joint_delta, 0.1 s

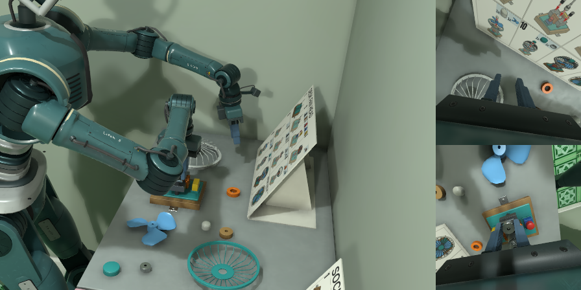R joints 62 7 -79 92 -118 97 12, 391 43 95, -1 0 -100, -93 38 1, 24. L joints 75 38 -85 77 -109 74 -138, 585 238 113, 21 1 -98, 3 -100 0, 32. Torso joints 445. Base. Camera 274 -1269 882, 15 87 -46, 99 -13 8

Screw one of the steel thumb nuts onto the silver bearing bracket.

R458493546498454532755497 L500499500498500500499500 B500500500
